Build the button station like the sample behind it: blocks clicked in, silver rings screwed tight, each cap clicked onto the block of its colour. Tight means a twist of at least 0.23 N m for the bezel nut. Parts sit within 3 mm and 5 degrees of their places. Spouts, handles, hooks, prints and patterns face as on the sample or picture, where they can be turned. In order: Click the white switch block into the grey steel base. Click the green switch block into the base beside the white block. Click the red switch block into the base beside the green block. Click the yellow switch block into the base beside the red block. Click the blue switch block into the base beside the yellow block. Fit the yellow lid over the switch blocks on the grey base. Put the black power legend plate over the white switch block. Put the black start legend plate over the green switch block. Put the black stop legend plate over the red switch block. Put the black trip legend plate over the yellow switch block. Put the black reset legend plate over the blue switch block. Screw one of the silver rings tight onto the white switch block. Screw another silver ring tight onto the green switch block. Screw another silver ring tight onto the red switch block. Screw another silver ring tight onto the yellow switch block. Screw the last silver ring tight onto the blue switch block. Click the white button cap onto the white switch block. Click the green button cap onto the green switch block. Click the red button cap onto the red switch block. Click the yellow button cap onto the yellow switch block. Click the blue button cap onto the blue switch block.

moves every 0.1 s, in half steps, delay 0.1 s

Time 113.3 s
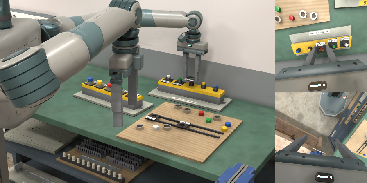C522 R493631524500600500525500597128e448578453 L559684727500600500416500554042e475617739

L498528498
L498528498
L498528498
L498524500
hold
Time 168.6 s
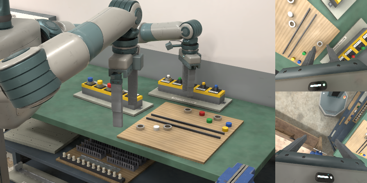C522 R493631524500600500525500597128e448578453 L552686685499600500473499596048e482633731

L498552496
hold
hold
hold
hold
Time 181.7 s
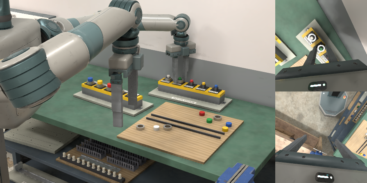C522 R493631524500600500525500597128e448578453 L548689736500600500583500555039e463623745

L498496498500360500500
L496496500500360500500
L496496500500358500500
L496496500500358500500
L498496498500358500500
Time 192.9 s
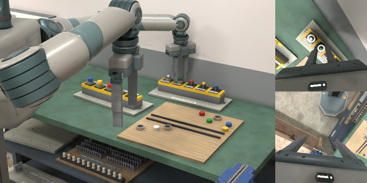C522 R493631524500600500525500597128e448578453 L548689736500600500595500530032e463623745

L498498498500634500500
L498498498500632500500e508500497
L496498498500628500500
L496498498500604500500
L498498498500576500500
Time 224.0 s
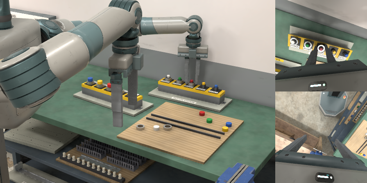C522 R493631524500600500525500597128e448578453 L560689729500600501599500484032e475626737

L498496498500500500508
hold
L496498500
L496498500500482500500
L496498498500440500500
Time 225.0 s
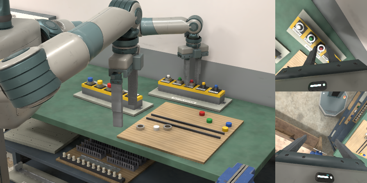C522 R493631524500600500525500597128e448578453 L560689728500600500588500547040e476627737

L498498498500362500500e502502496
L496496498500362500500
L496498500500362500500
L498496498500362500500
L498496500500362500500
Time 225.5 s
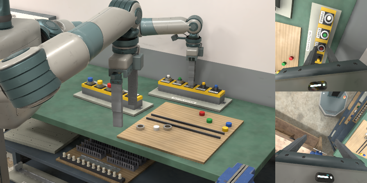C522 R493631524500600500525500597128e448578453 L560689728500600500509500600040e475627737

L498496498500362500500
L496498498500362500500
L496498498500362500500e504502496
L496496498500362500500
L498496500500362500500
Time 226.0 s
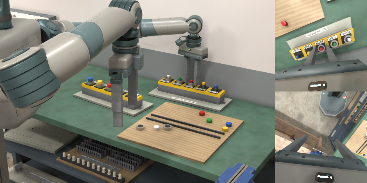C522 R493631524500600500525500597128e448578453 L560689728500600500422500562040e476629737

L498496500500362500500
L498498500500362500500
L498496498500362500500
L496496498500380500500
L498496498500420498500
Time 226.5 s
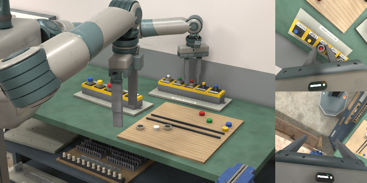C522 R493631524500600500525500597128e448578453 L560689728500600499409499459040e476630736

hold
hold
L496496500500496500460
hold
hold
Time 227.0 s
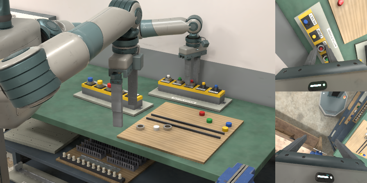C522 R493631524500600500525500597128e448578453 L560689728500600500422500437032e475630736

hold
L496496498500518500500
L496496498500560500500e508494497
L496496498500602500500
L496498498500630500500
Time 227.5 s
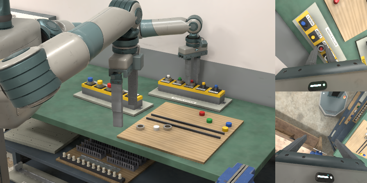C522 R493631524500600500525500597128e448578453 L560689728500600500412500452032e475630736

L496498500502640500500
L496498500502644500500
L496498500500644500500
L498498500500644500500
L498498500500644500500
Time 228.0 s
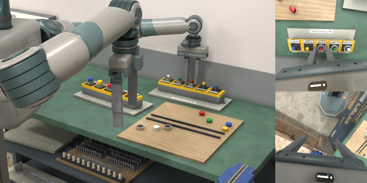C522 R493631524500600500525500597128e448578453 L560689728500600500412500548032e475629737

L498498498500644500500e506494497
L498498498500644500500
L498498498500644500500
L498498498500644500500
L498498498500644500500
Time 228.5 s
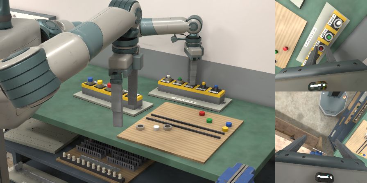C522 R493631524500600500525500597128e448578453 L560689728500600500507500600032e475628737

L498498498500644500500
L498498498500644500500
L498498496500632500500
L498498496500602500500
L498498496500572500500e502492498
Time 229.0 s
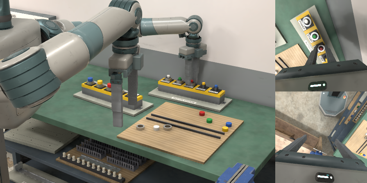C522 R493631524500600500525500597128e448578453 L560689729500600500582500557032e475628737

L498498496500552500500
L498498496500544500500
L498498496498542500500
L498498496498536500500
L498498496498526500500
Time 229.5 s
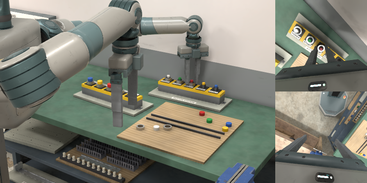C522 R493631524500600500525500597128e448578453 L560689729500600500597500523032e476626737

hold
hold
hold
hold
L498496498500500500500
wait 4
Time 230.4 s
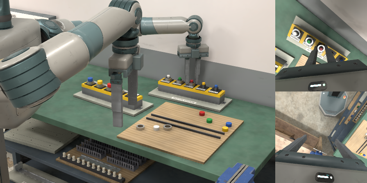C522 R493631524500600500525500597128e448578453 L560689729500600500599500516032e476626737

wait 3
L498496498500500500510
L498496498500500500509
hold
L496498500
L496496500
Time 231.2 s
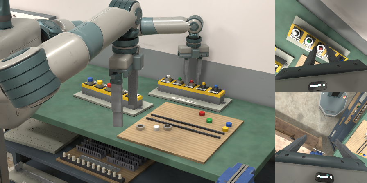C522 R493631524500600500525500597128e448578453 L560689728499600500599501516041e476626737

L496482498500502498500
L496460496500500498500
L493436485500492498500
L487420471500478500507
L480428456500466500500
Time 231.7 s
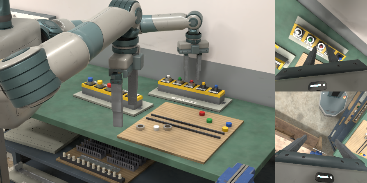C522 R493631524500600500525500597128e448578453 L560681727500600500598500520048e475624737

L477446446500456500500
L476470439500452500500
L474484437500450500500
L474492435498450502500
L474494435498448502500
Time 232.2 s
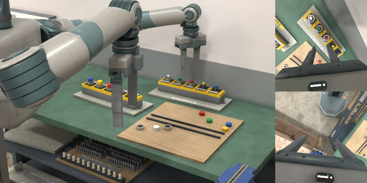C522 R493631524500600500525500597128e448578453 L555674715500600501586499551048e474623738

L474496435498448500500
L474498435500448500500
L472498435500450500500
L474498435500450500500
L474496435498450500500
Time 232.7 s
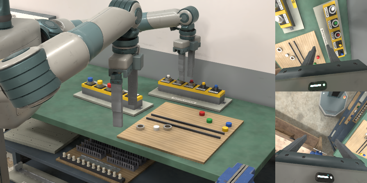C522 R493631524500600500525500597128e448578453 L551674703500600501565499576048e475624738

L474496437498448502500
L472496437498448502500e515504489
L472498437500448502500e517504488
L474498435500448500500
L474498435500450500500
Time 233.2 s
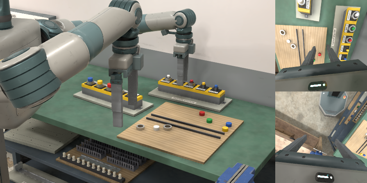C522 R493631524500600500525500597128e448578453 L546674690500600500532500595048e476625737

L474498435500450500500
L474498437500450500500
L474496437498448500500
L474496435498448500500
L474496435498448500500
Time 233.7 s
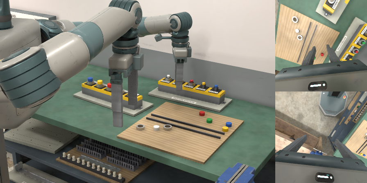C522 R493631524500600500525500597128e448578453 L541674677500600500496500600048e480627734

L474498435500448500500
L474498435500450500500e528498477
L474498437500450500500e528494477
L474498437500450500500e528494477
L474500437500448500500e531502473
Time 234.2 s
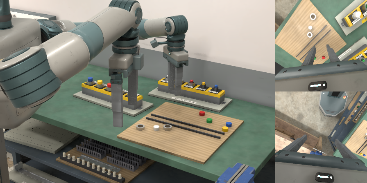C522 R493631524500600500525500597128e448577453 L536674664500600500460500592048e485628729

L472504437498448502500e531498471
L474512435498448500500e529498473
L474536437498450500500e527508470
L476560439500452500500
L479588450500460500500
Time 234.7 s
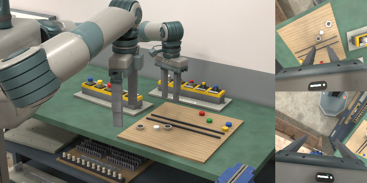C522 R493631524500600500525500597128e448577453 L531677651500600500430500571048e491628724

L483602464500470500500
L488594479
L493572491498492500500
L496542496
hold
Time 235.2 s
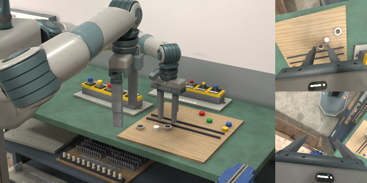C522 R493631524500600500525500597128e448578453 L529696645500600500419500558048e492636721

hold
hold
hold
L500512500
L502526502
L500532502
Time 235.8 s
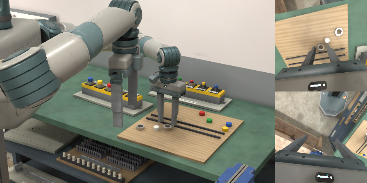C522 R493631524500600500525500597128e448578453 L529699645500600500419500558048e491638721

L500528500
L498518498
hold
hold
L498498500500500500460
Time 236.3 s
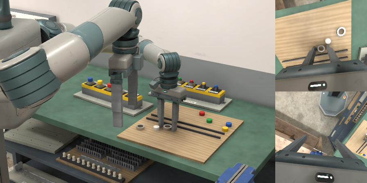C522 R493631524500600500525500597128e448578453 L529703645500600500419500558048e491640721

L498498500500500500460
L498498500500500500466
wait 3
L498478500
L498456500
L500420504500498500500
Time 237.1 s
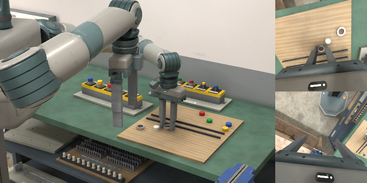C522 R493631524500600500525500597128e448578453 L529702645500600500419500558032e491639721

L503394510500492500500
L514378525500482500500
L522380542500472500500e503444510
L533402559502462500500e492450521
L538428570502454500500
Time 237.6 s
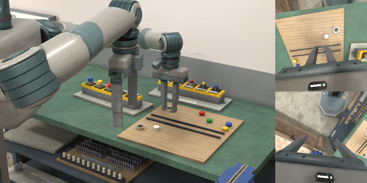C522 R493631524500600500525500597128e448578453 L531683648500600500414500551032e492631722

L539456574500450500500
L541476576500450500500
L541490576500450500500
L543494576502450498500
L543498574502450498500
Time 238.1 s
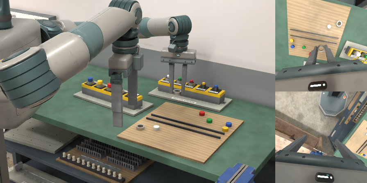C522 R493631524500600500525500597128e448578453 L541673665499600499401499516032e486625729

L541498574502450498500
L541498574500450500500
L541498574500450498500
L541498576500450498500
L541498576502448498500
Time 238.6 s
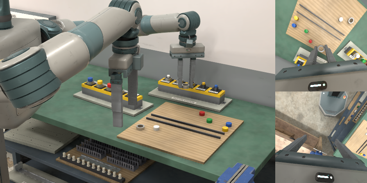C522 R493631524500600500525500597128e448578453 L549673679499600499401499483032e484624731

L541496574502448500500
L541496574502450500500
L541496574502450498500
L541498574502450498500e507494495
L541498574502450498500e511494491
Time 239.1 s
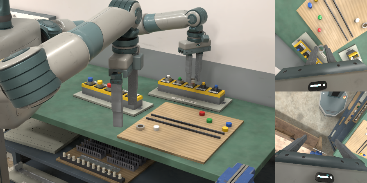C522 R493631524500600500525500597128e448578453 L558673695499600499414499449032e483624731

L541498574502450498500e517490488
L543502574500450498500e522494484
L541508574500450498500e522500482
L539522572502452498500
L534534563502458498500
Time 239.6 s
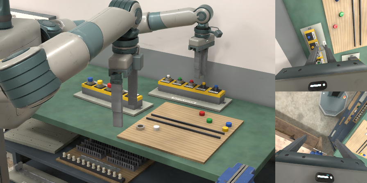C522 R493631524500600500525500597128e448578453 L568674711499600499438499421032e486622730

L524544544502470500500
L512542525
L505528509502492498500
hold
hold
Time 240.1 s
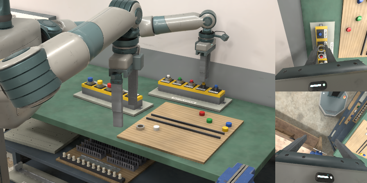C522 R493631524500600500525500597128e448578453 L573683720499600500456500410032e488625727

L496498498
hold
hold
L498508498
L498520498
